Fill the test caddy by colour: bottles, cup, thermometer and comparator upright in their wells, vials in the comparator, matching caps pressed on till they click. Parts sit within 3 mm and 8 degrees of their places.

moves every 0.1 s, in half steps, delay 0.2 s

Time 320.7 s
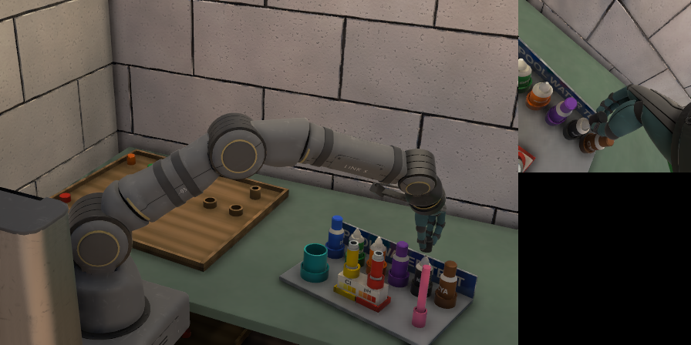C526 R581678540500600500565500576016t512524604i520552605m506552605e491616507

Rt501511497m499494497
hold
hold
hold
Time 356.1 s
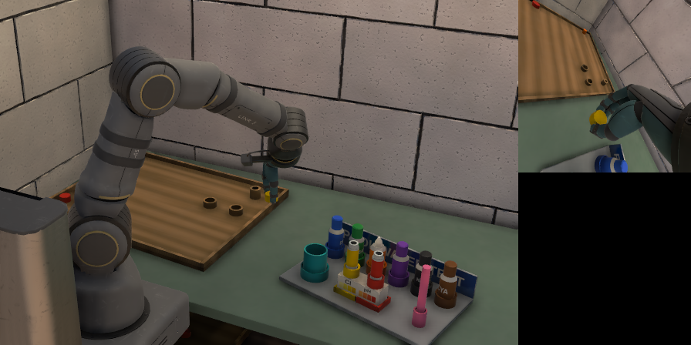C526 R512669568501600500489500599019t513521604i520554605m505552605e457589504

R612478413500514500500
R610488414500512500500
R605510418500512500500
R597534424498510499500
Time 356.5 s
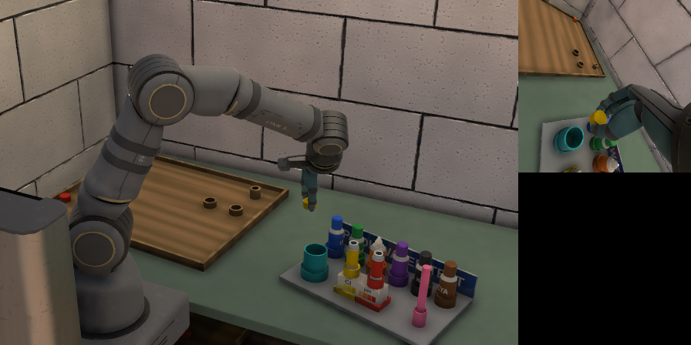C526 R530665553501600500497500600019t513521604i520554605m505552605e465592501

R579542438498510499500
R558540454
R533524472
R514512488500502500500
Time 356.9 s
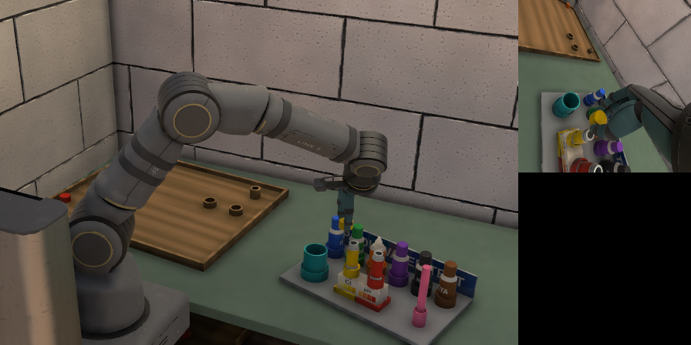C526 R545671541501600499503501600019t513521604i520554605m505552605e475598499

hold
hold
hold
hold
hold
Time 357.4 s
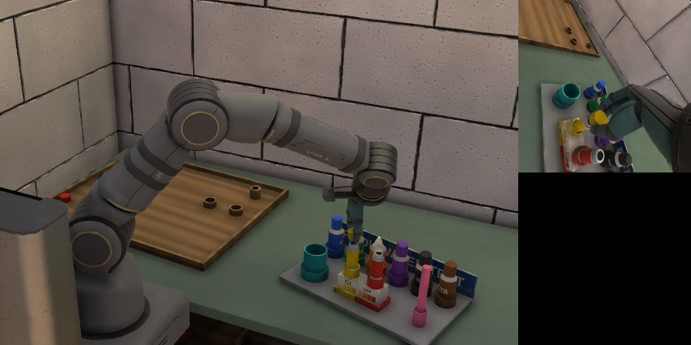C526 R546673540501600499504501600019t513521604i520554605m505552605e476599498

R497500503
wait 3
Rt501511497i498494498
hold
hold
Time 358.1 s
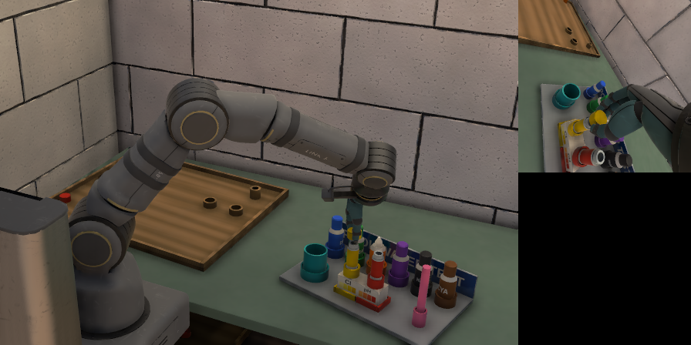C526 R546673540501600499504501600019t513521604i520554605m505552605e476599498

R500504500503500500500t501509498i499496499m500495498
R501510498507500501500t501508498
R501514498
R501516498506500499500m501496499
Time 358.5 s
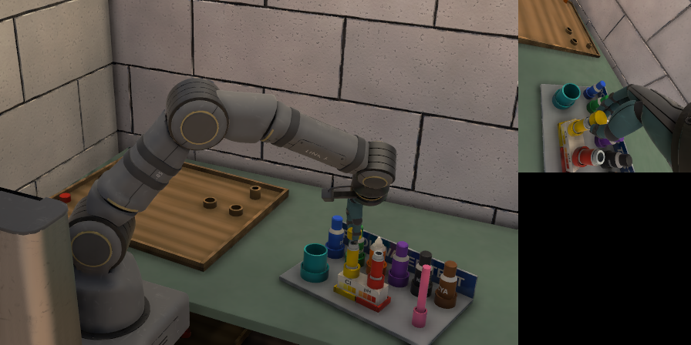C526 R546673540501600500504500600020t513520604i519554605m505552605e476599498

R500514500
R500514500
R500512500
R500512500
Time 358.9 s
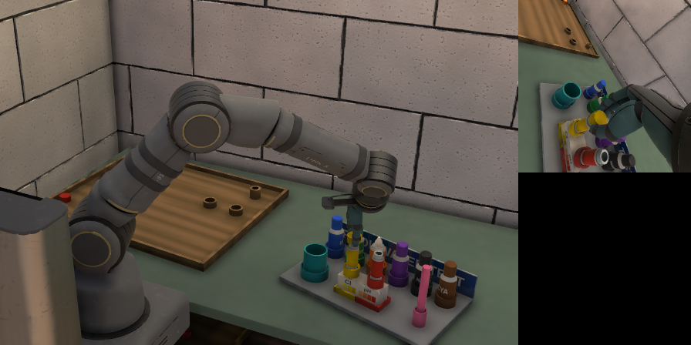C526 R546675540501600503504497600020t513520604i519554605m506552605e477600497

hold
Rt500510498
Rt500511498m499495498
Rt500512498i500495499
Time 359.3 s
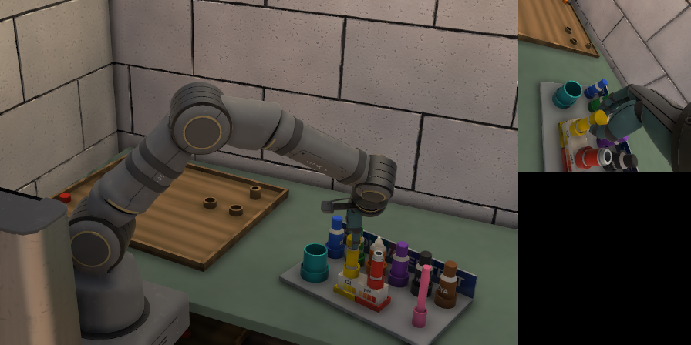C526 R546677540501600504503496600020t514520604i519554605m506552605e478600497

hold
Rm500495498
R502498501
R500488500
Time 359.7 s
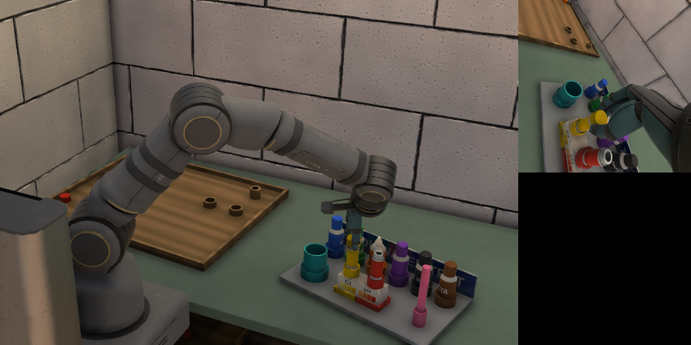C526 R546677540501600504503496600020t513520605i520554605m505552605e478600497

R499478502
R499472502
R499474502
R502484501
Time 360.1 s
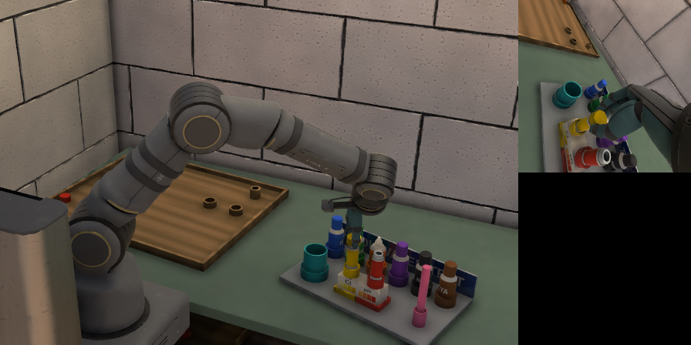C526 R546675540501600503504497600020t513520605i520554606m505552605e476599497

hold
hold
hold
R499504502496500502500
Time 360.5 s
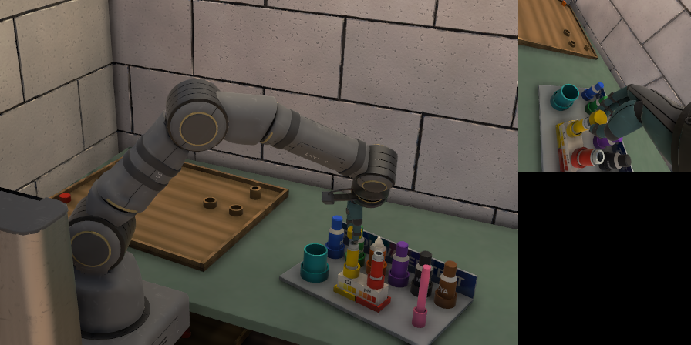C526 R546672540501600503504497600020t513520605i520554606m505552605e476599497

R500508503493500502500
R502510504490500502500
R502510504490500502500
R502512501
R502512501
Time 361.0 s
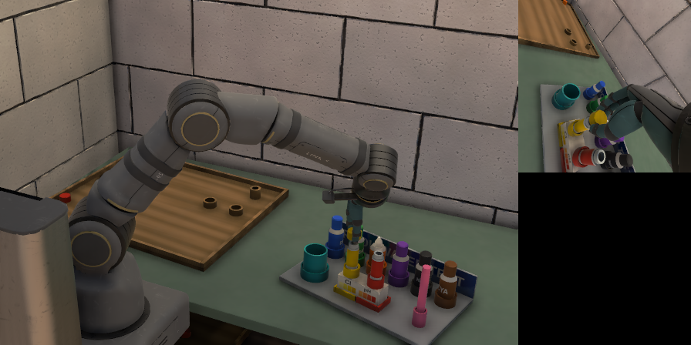C526 R546673540500600500504501600020t513520605i520554606m505552605e477600499

R500514500
R499512502
R499512502
R502510501
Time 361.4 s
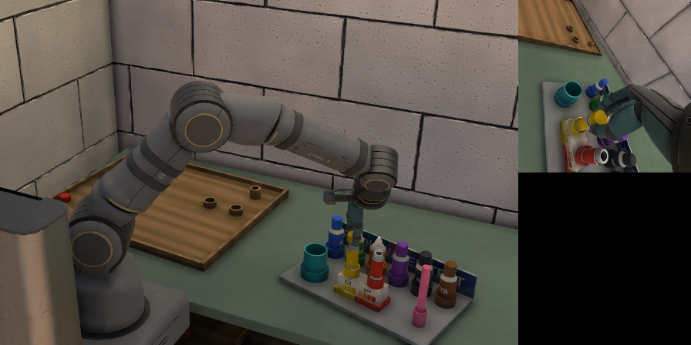C526 R546676540499600497504503600020t513520605i520554606m505552605e478600499

R502508501
hold
hold
R500494500
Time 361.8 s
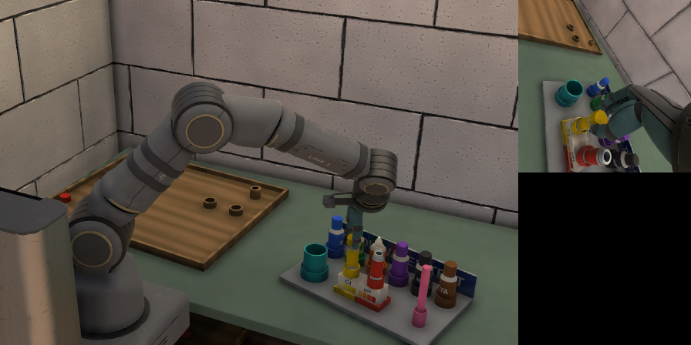C526 R546677540499600498504502600020t513520605i520554606m505552605e478601499

R500482500
R500474500
R499470502
hold
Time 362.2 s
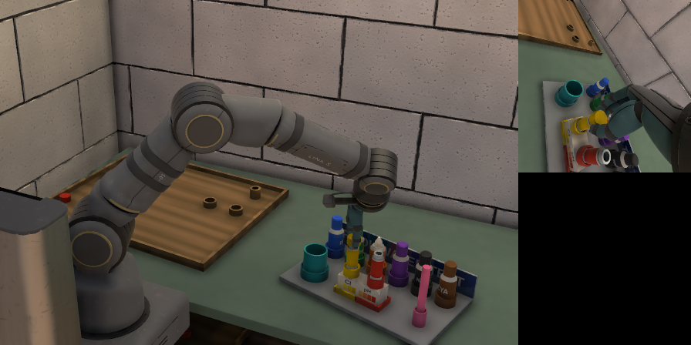C526 R546675540499600498504502600020t513520605i520554606m505552605e477600499

hold
R500496500
hold
hold
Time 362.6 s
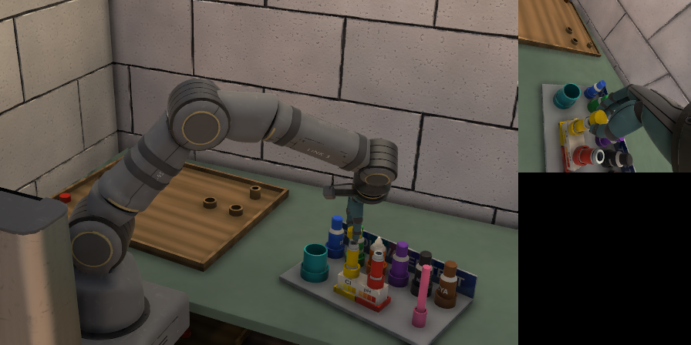C526 R546672540499600497504503600020t513520605i520554606m505552605e476599499

hold
R502508501
R502516501
R502518501499500502500
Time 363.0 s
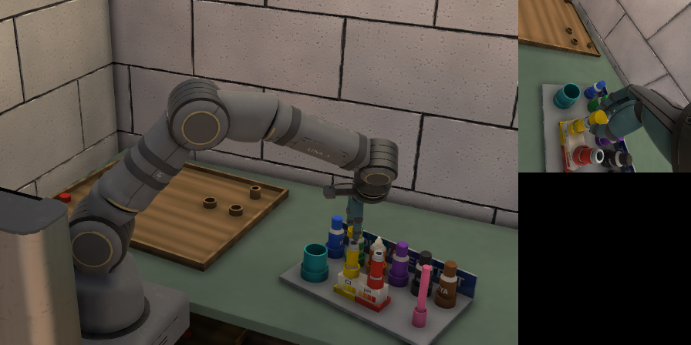C526 R546672540499600497504503600020t513520605i520554606m505552605e477599499

R499516502
R499514502
R499514502
R500512500
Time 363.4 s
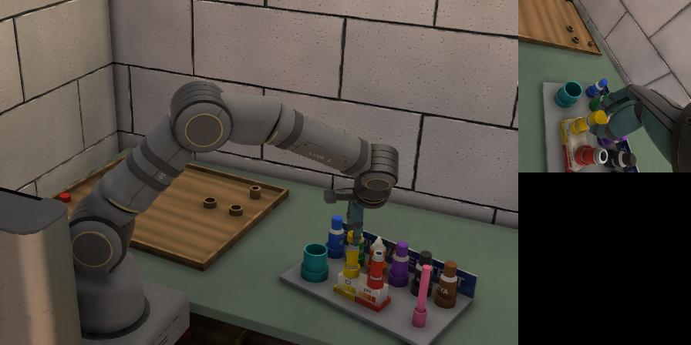C526 R546675540499600497504503600020t513520605i520554606m505552605e478600499

R500510500
R500508500
hold
hold
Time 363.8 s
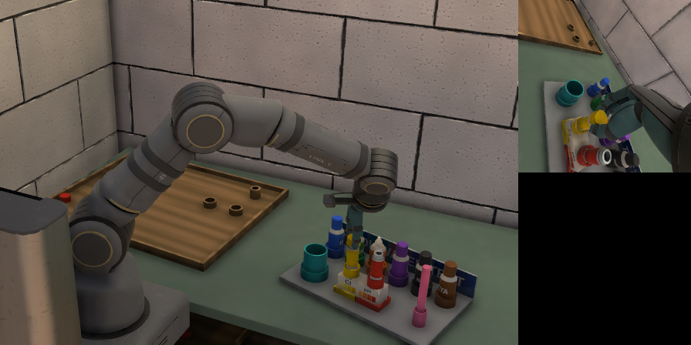C526 R546677540499600497504503600020t513520605i520554606m505552605e478601499

hold
R502504501500502500500t500506499i499497499m500498499
R502502501500506500500t500501500i500500501m500500501
Rt500499500i500501500m500501500
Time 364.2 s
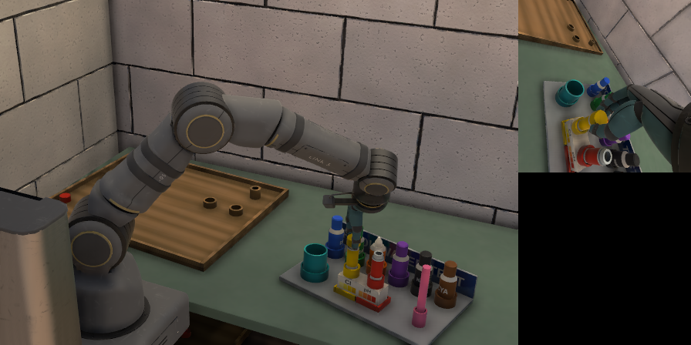C526 R546677540499600497504503600020t513520605i520554605m505552604e478601499

R500500500t500499500i500502500m500502500
R500490500t500498499i500502499m500502499
R500478500t500498500i500503500m500503500
R499474502503500500500t500494500i500509500m500509501
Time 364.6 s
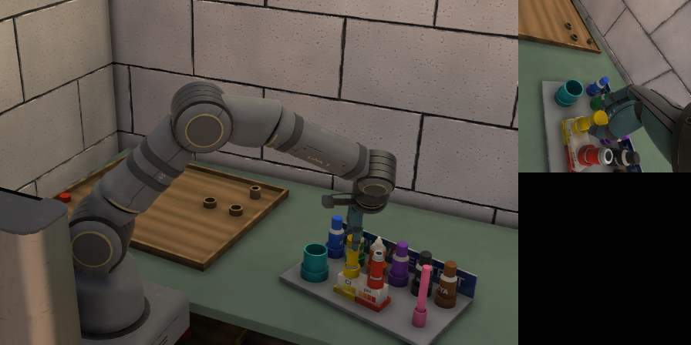C526 R546677540499600497506503600024t513518605i520556606m505554604e478600499

R497478500505500497500t500496500i500508500m500509501
Rt500498500i500505500
Rt500501500
hold
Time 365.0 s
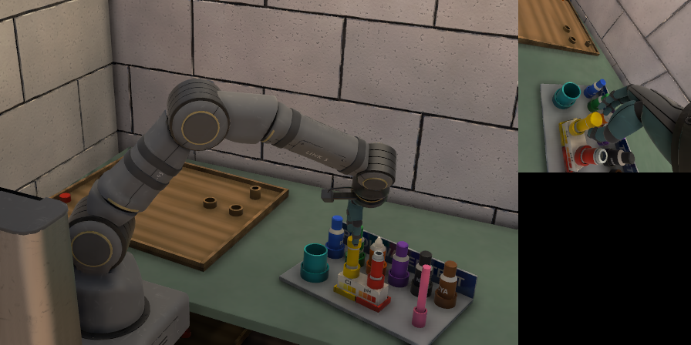C526 R546673540500600499506501600037t513514605i520564606m505563605e476599498

Rt500505500i500496500m500497500
Rt499506500i500494500m500495500
Rt499506500i500494500m500495500
Rt500505500i500494500m500495500
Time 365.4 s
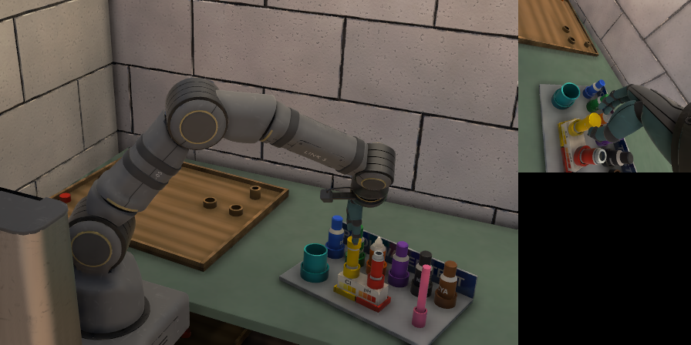C526 R546673540500600500506500600031t513517605i520561606m505561605e476599498

Rt500505500i500494500m500495500
Rt500505500i500494500m500495500
Rt500505500i500493500m500495500
Rt500505500i500493500m500495500
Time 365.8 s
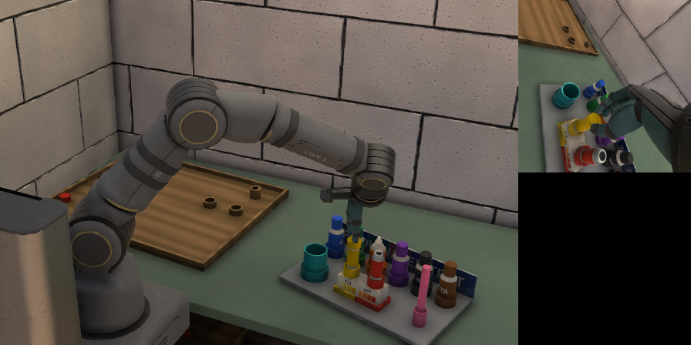C526 R546673540500600500506500600018t513523605i520554606m505555605e476599498

Rt500505500i500493500m500495500
Rt500505500i499493500m500495500
Rt500505500i499494500m500494500
Rt500506500m500494500
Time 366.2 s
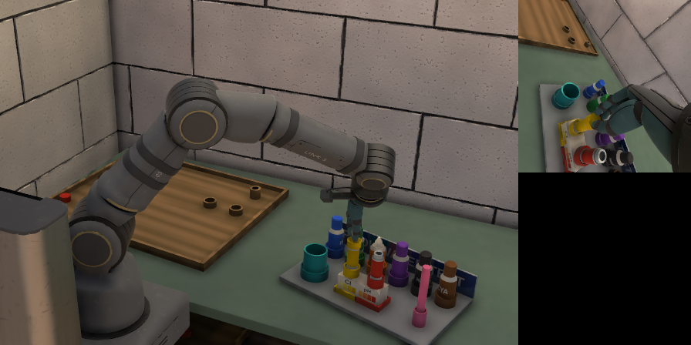C526 R546673540500600500506500600006t513529605i521546606m505549606e476599498

Rt500506499m500494499
R500504500t500503499i500498499m500499499
R500508500t500506498i499497499m500498499
R500510500t501509497i499495498m499496498
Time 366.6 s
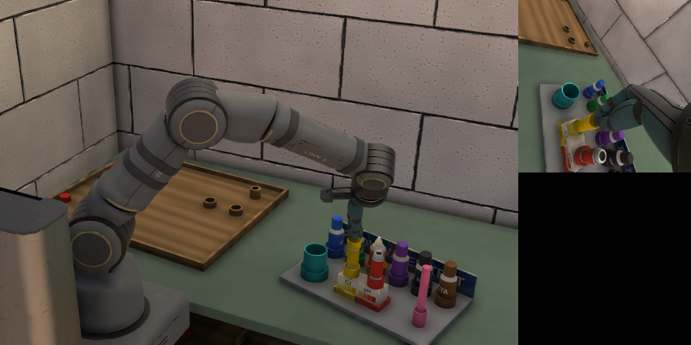C526 R546673540500600500506500600000t513534605i520542605m505543605e476599498

R502510501t501507498i499496499m500497499
Rt500503499i500498499m500499499
Rt501506498i499496499m500498499
Rt501509496i498495498m499496498
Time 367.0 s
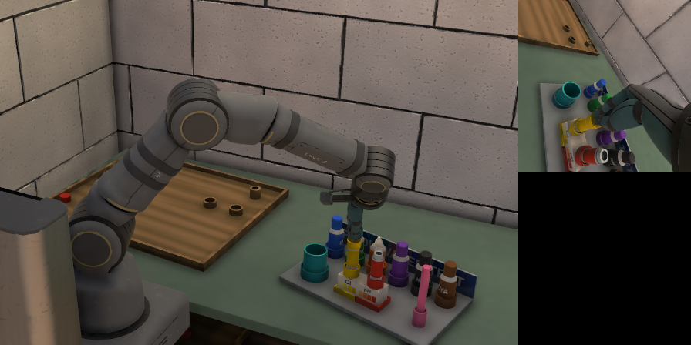C526 R546674540500600500506500600000t513536604i520541605m505543605e476599498

hold
hold
R499512502
R500518500
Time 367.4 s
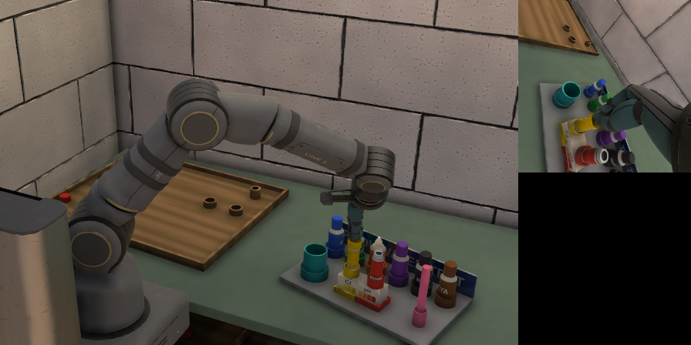C526 R546674540500600500506500600000t512536603i519541605m504542604e476599498

R500524500t502509497
R503528500
R503532500
R503532500
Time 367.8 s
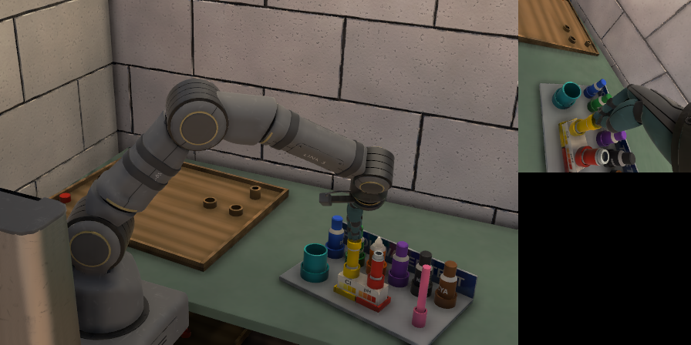C526 R546675540501600500506500600000t512536603i519540605m504542604e476599498

hold
hold
R502524501
R503516500
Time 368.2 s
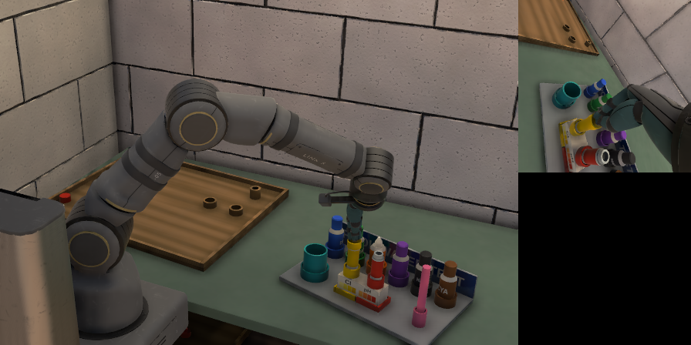C526 R546675540501600500506500600000t512536603i519540605m504542604e477599498

R503510500
R503504500
hold
R502504501
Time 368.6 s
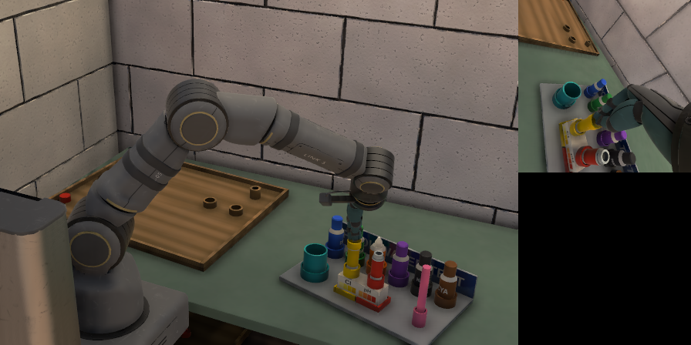C526 R546675540500600500506500600000t512536604i519541605m504542604e476599498

hold
hold
R499486502
R493468505t502508497i499496498
R473460517502502501500t501501499i501503500m501503500
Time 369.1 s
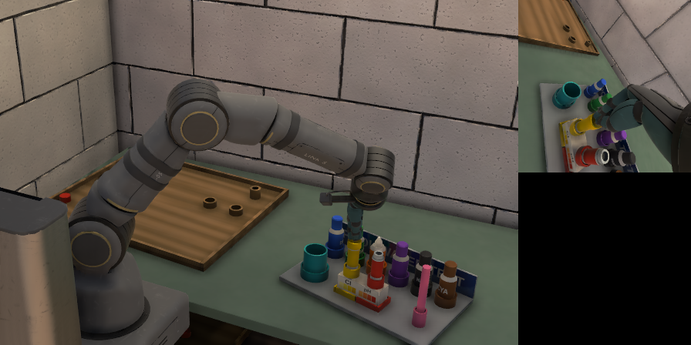C526 R546675540500600500506500600000t512537604i519541605m504542604e476599498

R446466531500504503500t501487501i502514501m501515501
R417482549501506506500t501479501i501522500m501519501
R395498560501508506500t500478501i500517500m500517501
R385510566501510506500i499514499m500513500
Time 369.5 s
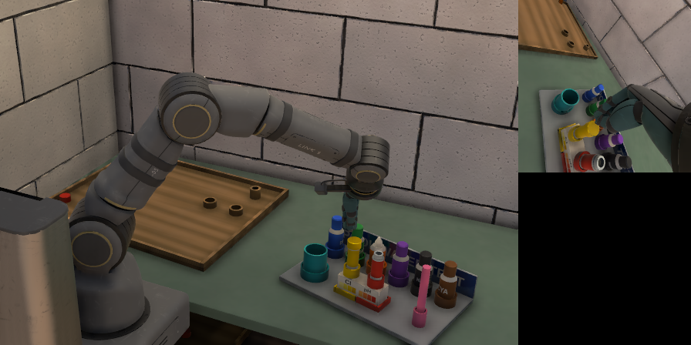C526 R539669544499600500508500600012t513528604i521552606m505553605e469594499

R382516567501510506500m500507500
R381518568501508506500
R379518567501508506500i500501500
R379518567501508506500
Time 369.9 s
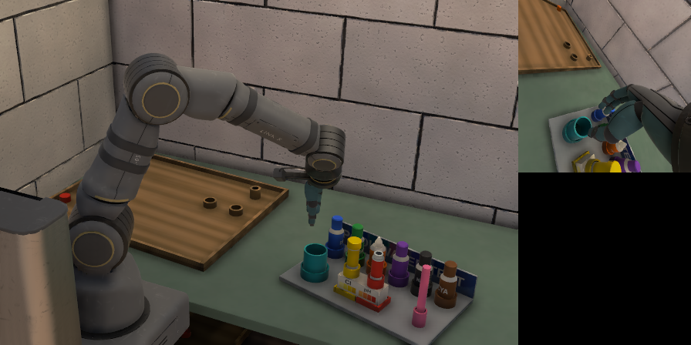C526 R522670554496600501513500599038t513514604i520565605m505565605e456588501

R379518567499510507500
R379520567501510508500
R381520568502510507500
R382520567502508507500
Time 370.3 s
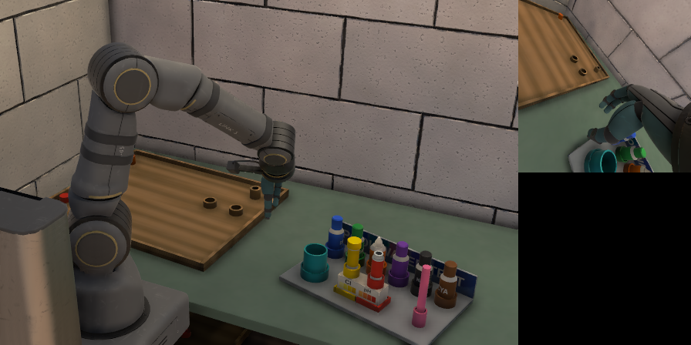C526 R501673565493600501519500598040t513513604i520565605m505566605e445586503

R382518567501508506500
R380518565501508506500
R381518568501510506500
R382518567502510507500
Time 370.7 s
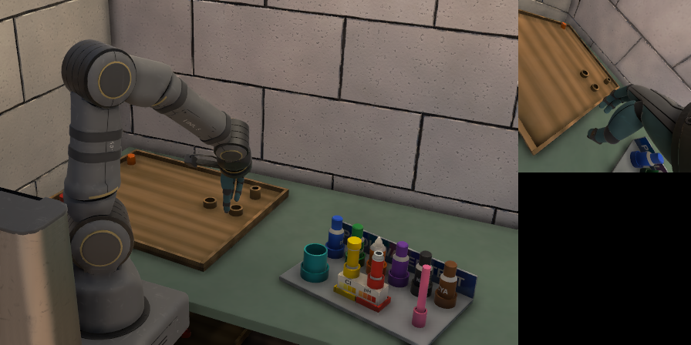C526 R481677576490599502524500597040t513513604i520565605m505566605e438585503

R385518566503510505500
R401516556502508504500
R420512546502506504500
R433508538502504504500
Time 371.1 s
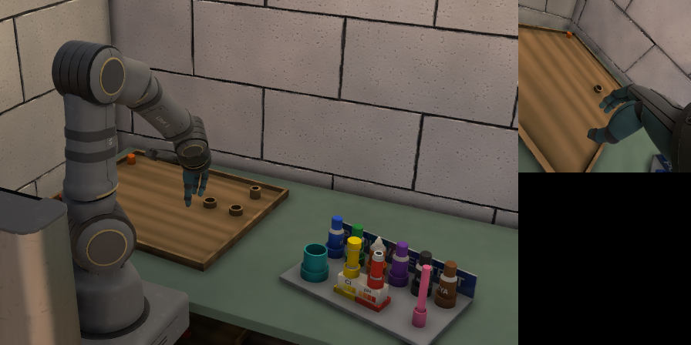C526 R459680588487599503530501595040t513513604i520565605m505566605e437585504

R439506538502504504500
R439508538502504504500
R439508538502506504500
R440510536502506504500
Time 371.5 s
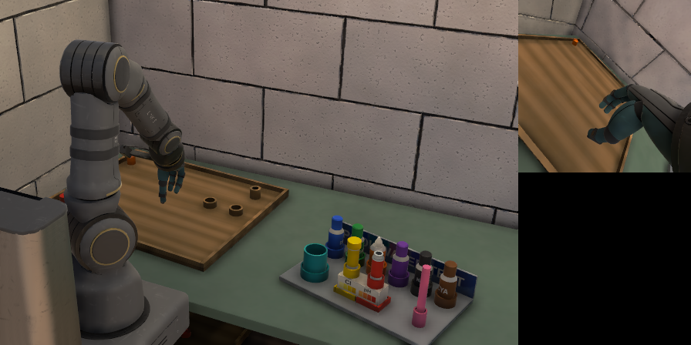C526 R449682594486599504532501595040t513513604i520565605m505566605e439586507

R436510538503506503500
R418512547502506504500e481510546
R398514556502508504500e473516555
R386516565503510505500e467522566
